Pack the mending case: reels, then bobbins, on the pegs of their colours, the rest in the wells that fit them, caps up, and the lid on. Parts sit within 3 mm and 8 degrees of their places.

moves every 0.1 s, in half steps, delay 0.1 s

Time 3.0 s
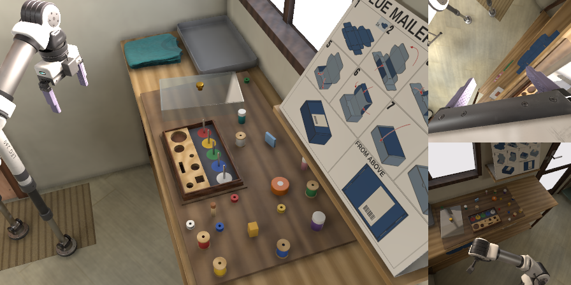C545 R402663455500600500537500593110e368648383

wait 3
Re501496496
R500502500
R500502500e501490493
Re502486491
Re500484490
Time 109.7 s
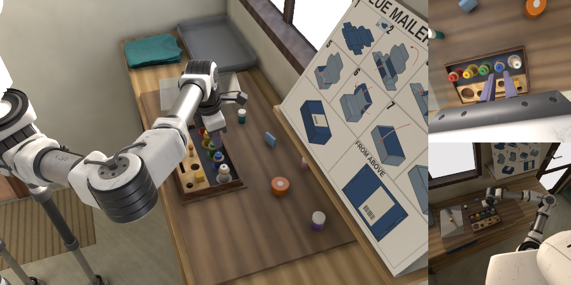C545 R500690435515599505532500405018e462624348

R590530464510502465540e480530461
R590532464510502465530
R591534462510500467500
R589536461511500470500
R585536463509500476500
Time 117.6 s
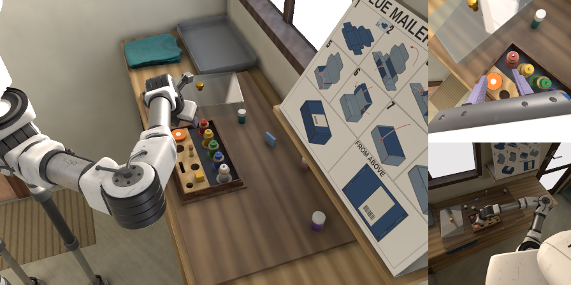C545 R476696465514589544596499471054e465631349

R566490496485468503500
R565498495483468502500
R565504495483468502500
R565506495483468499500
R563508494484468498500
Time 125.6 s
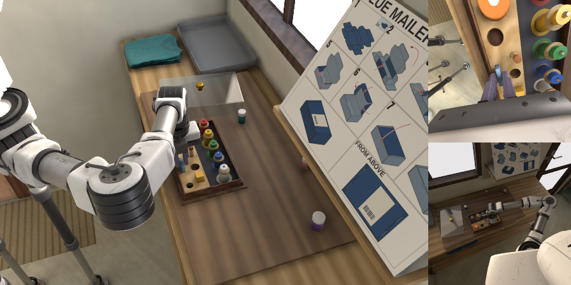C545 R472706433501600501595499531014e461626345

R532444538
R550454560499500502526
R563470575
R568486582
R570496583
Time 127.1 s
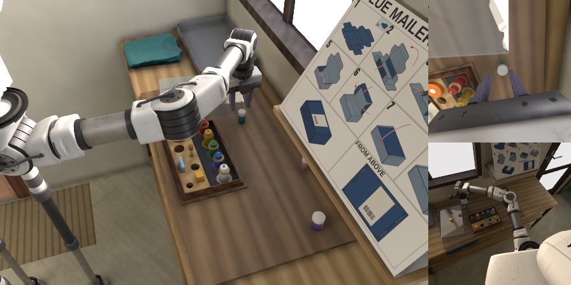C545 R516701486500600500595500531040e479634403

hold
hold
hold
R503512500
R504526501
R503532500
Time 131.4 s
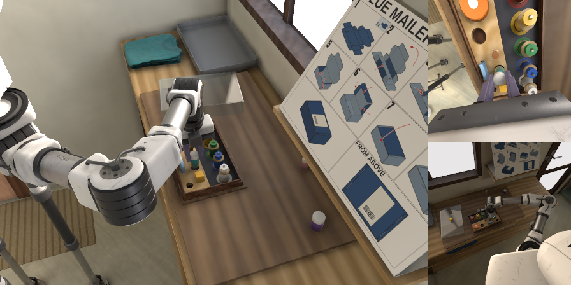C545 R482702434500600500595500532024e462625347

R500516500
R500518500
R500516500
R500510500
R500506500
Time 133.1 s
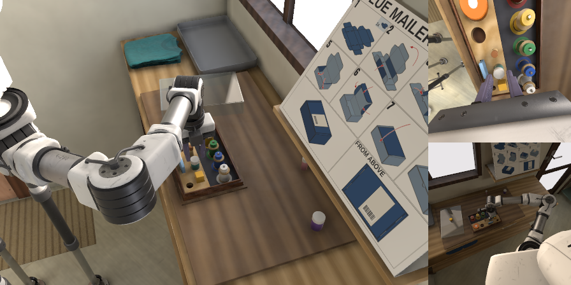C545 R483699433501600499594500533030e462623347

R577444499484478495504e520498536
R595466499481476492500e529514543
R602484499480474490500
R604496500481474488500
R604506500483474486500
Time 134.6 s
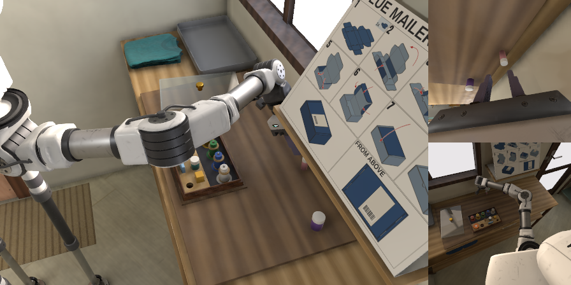C545 R557696434543586472554501584034e477629381

R510520500
hold
hold
hold
R502518501
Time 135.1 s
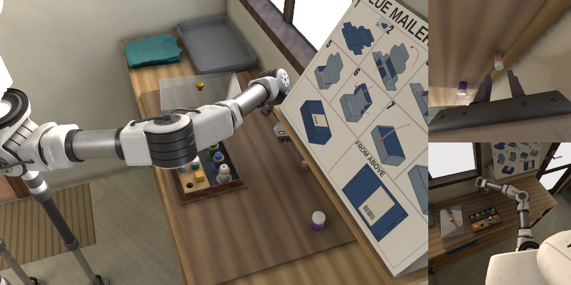C545 R560700435545585472553500585034e478632382

R503536505
R502538504
R502528501
R500514500
hold
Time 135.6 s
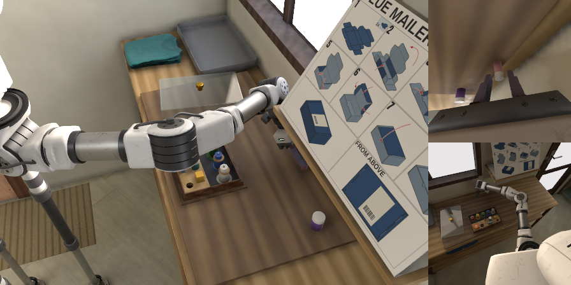C545 R561708435545585472553500585034e479636383

hold
R500500500500500500482
hold
hold
hold
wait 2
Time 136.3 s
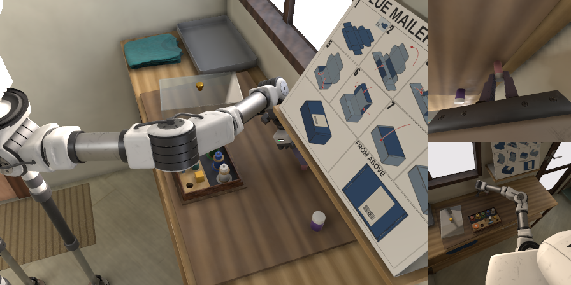C545 R561708435545585472553500585018e479636383

R500500500500500500496
hold
R498498499
R494484498
R485468496
R456458491
R428456484
R410458478
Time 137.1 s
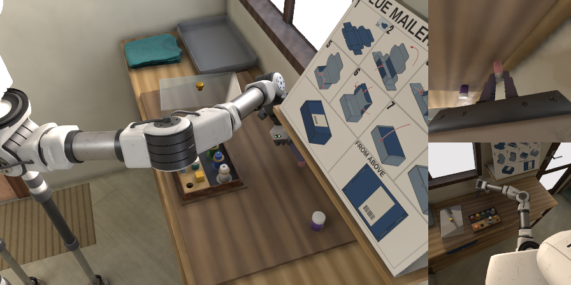C545 R556702434545585472553500585018e477631379

R402462476
R399466477499500502500e469460442
R398468478e472482442
R396472477e473496441
R397472475e471488447
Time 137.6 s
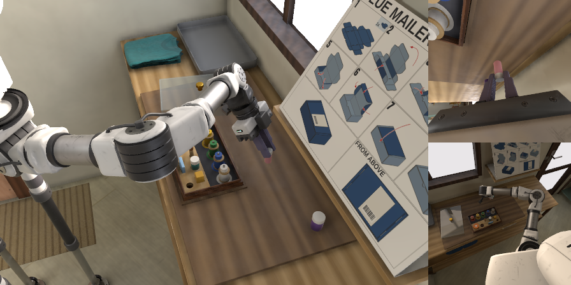C545 R531692428546585472552500585018e469620363

R397472475e470482454
R397472475e474502452
R397480475e476508456
R397490475e476500463
R396506477e479496471
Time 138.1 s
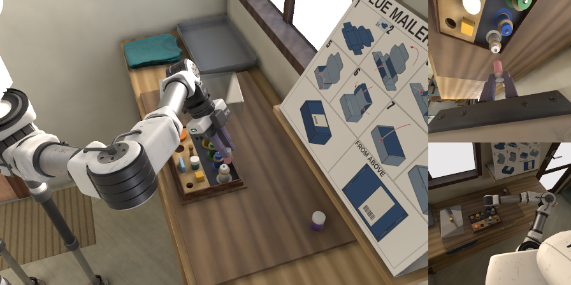C545 R503685422545585473552499585018e462619350

R400526478e486502482
R425552482e499518489
R450568489500500500500e510528503
R472562496e511510511
R488544499e509504512
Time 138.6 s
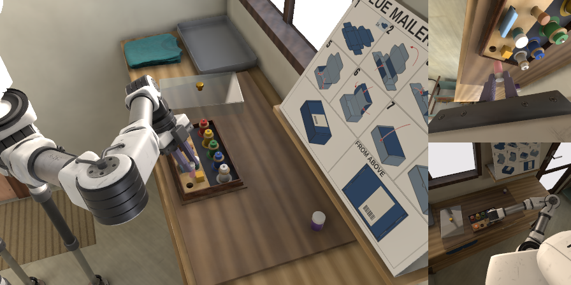C545 R481694417545585472552500585018e460622345

R498522499e504502508
R500508500e502504501
hold
hold
R500502500
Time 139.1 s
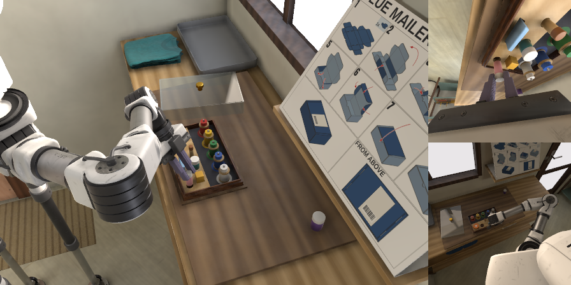C545 R479700416545585473552500585018e461622347

R499506502499500502500
R499510502
R500512500
R500516500
R500516500
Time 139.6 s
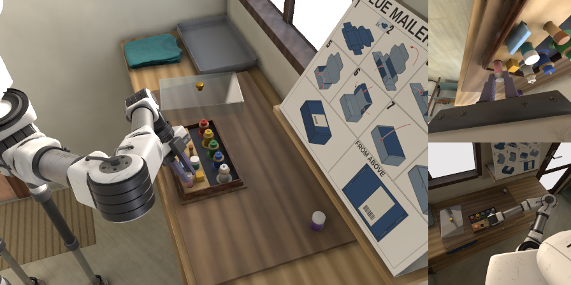C545 R479702416545585472552500585018e462623347

R500516500
R500512500
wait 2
R500502500500500500510
R500502500500500500506
hold
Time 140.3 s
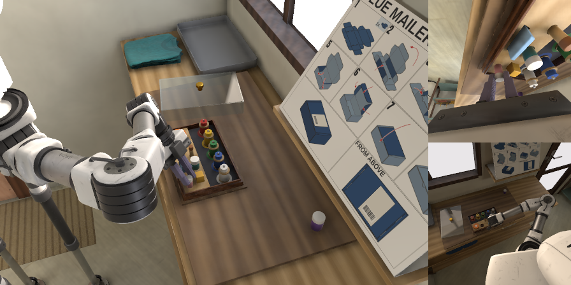C545 R479705416545585472552500585018e463625348

hold
hold
hold
R500496500
R500476500
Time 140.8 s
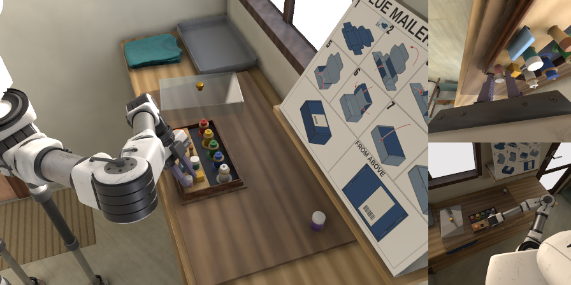C545 R479705417545585472552500585024e463625348

R507458498
R530450488
R555454475
R563474468502502501500
R561494471503506505500
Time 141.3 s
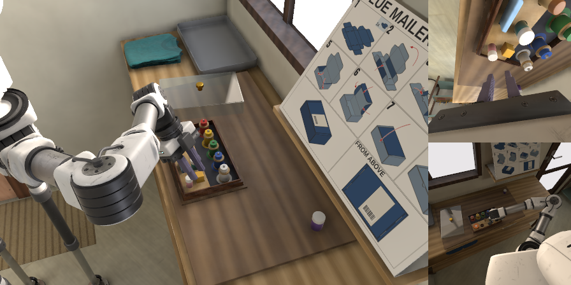C545 R487695413545585472553500585024e458619343

R553504475509514512500
R544506479514522518500
R538506481515526520500
R534508483518526519500
R532506485521526519500
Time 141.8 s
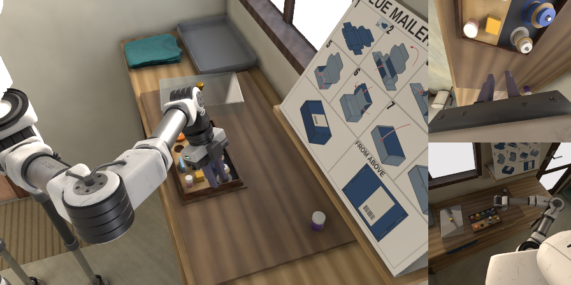C545 R500696407528593475566500575024e454623338

R531506486521526519522
R530504488519526518500
R529504489520526516500
R527504491523526516500
R527504491524526514500
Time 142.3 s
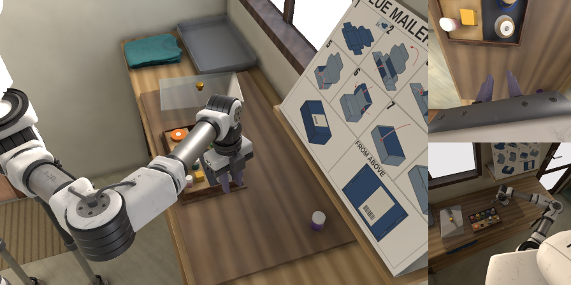C545 R508698404507599490583500556035e454631335

R527504491524526511500
R529502492524526511500
R529502492525528510500
R529502492525528510500
R529502492527526508500
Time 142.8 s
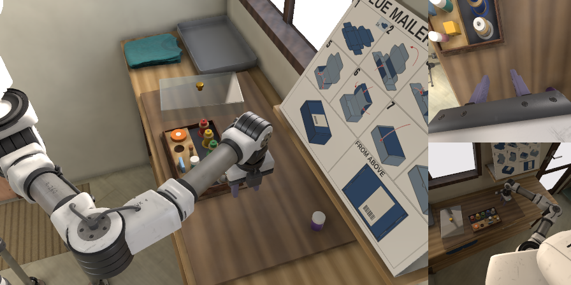C545 R516698402496599513594500533046e453639332

R531502493528526507500
R532502492526526505500
R533500490528526504500
R535500492527526501500
R535500492527528501500
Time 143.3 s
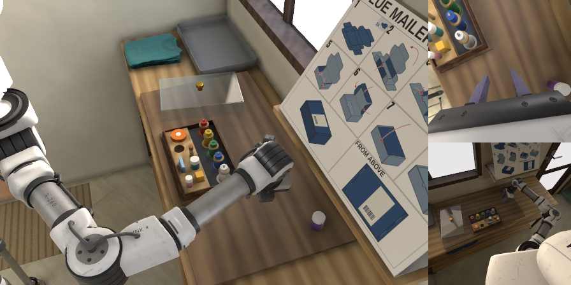C545 R524699400496592538600500509046e450649329

R537500491527528501500
R539500490527526498500
R540498488527526495500
R542500485527526495500
R545500485528526494500
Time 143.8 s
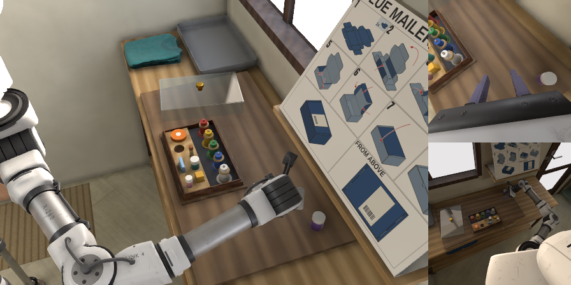C545 R535699397510580559599500484046e446659327

R550500485526526493500
R548500484523524493500
R550500481518520494500
R561504474511512496500
R569506470
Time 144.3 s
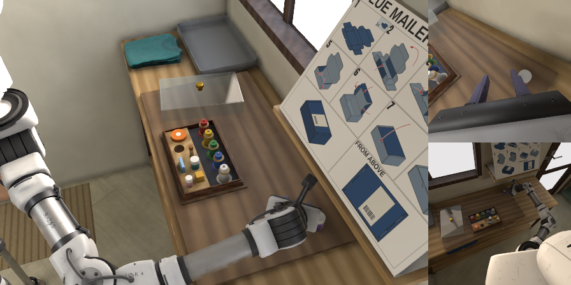C545 R548699393527565571593500464046e444669327

R558506474
R541504484
R520502490
hold
hold
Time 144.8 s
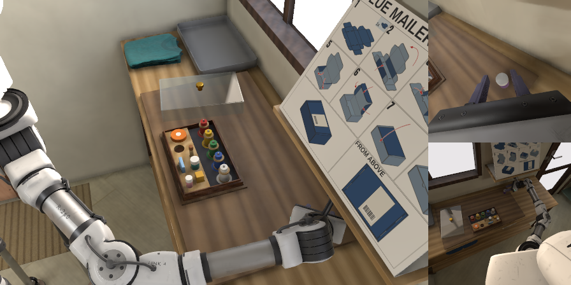C545 R560700388528565571593500463046e453667335

hold
R503512505
R507524511
R505532509
R503530502
R501522498
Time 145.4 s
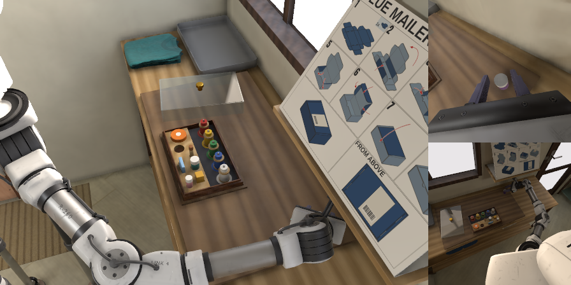C545 R561704389528565571593500463046e454669336

R500514500
hold
R500502500
R500500500500502500481
hold
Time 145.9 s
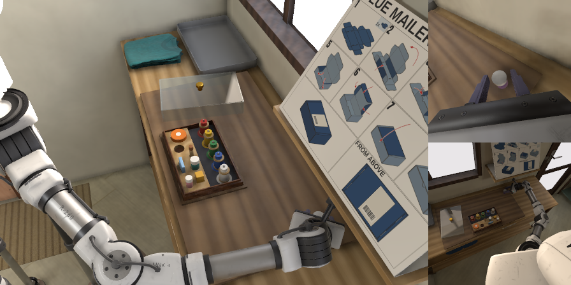C545 R561707389528565571593500463046e454671337

hold
hold
hold
hold
R498498499
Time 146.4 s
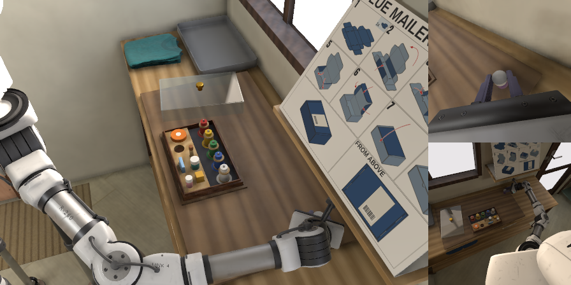C545 R561707389529565571593500463030e454671337

R495488503
R484478510500500500496
R462470529
R439468546
R423468556
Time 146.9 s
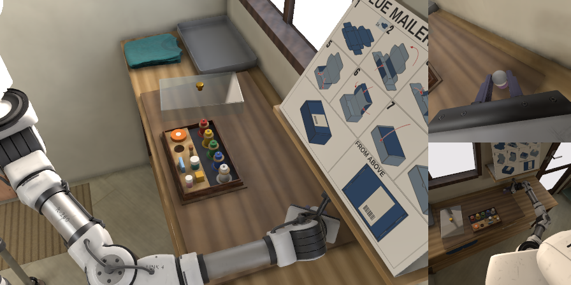C545 R557703392529565571593500462030e451670333

R415470563500496500500
R410472566500486500500
R407472567502476501500
R407474567502468501500
R407474567500464500500
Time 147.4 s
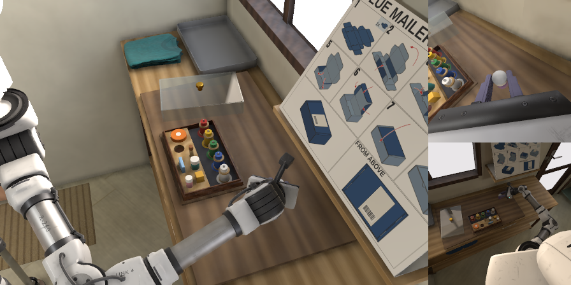C545 R534695409523564573596499470030e440670324

R408474565500460500500
R409474564502460501500
R411476562500460500500
R412476560500460500500
R412474560500460500500
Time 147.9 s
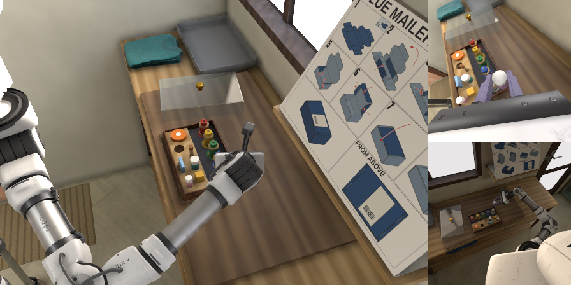C545 R509689426497564576600499505030e441669325

R409476561500460500500
R408482562500462500500
R407490564502466501500
R408506562502474501500
R415526560499480502500
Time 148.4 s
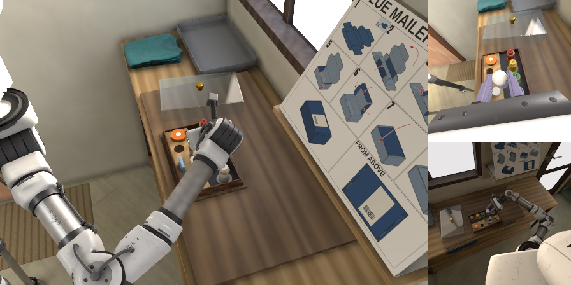C545 R484683442471564571592499539030e448668330

R433552549
R456570534500496500500
R478562516
R493544505
R499524502
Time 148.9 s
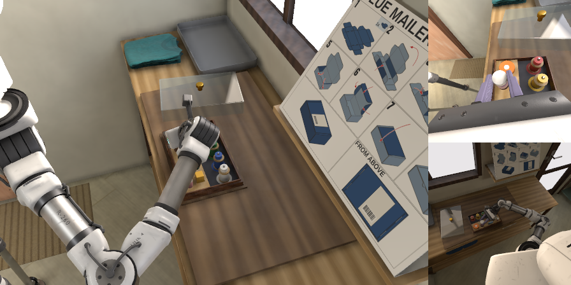C545 R468696453464564567588500548030e449675334

hold
R501500498
hold
hold
R500502500
R500506503502500501500
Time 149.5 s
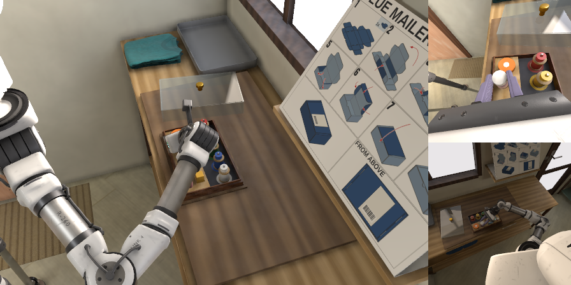C545 R468699453464565567588500548030e449677334

R500510503
R500512500
R500514500
R500516500
R500516500
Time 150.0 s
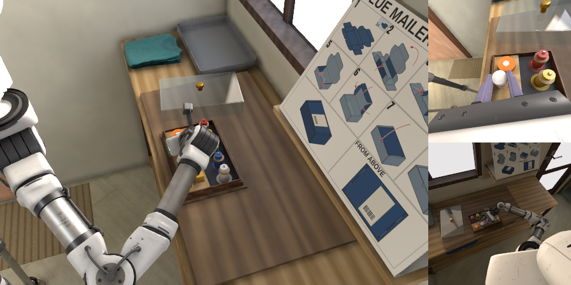C545 R468703454463564568588500548030e448679334

R500512500
R500506500
hold
hold
R500500500500500500510
R500500500500500500506
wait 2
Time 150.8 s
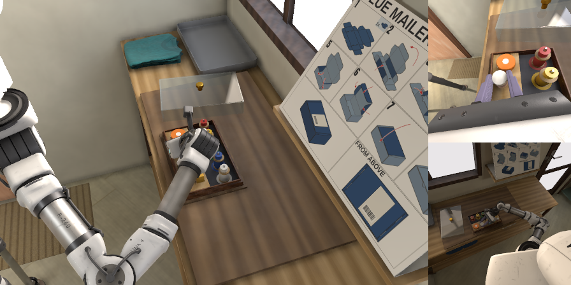C545 R468705454464564568588500547030e447680334

hold
hold
R500490500
R500470500
R501446508494500498500
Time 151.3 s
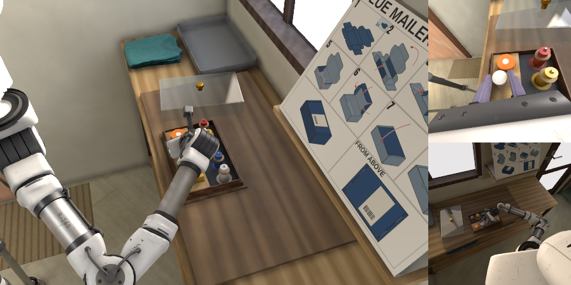C545 R468704454464564568588500547036e447679334

R504426521485500493500
R511426541477500487500
R516442564471500485500
R518464580470500484505
R517484585470500484500
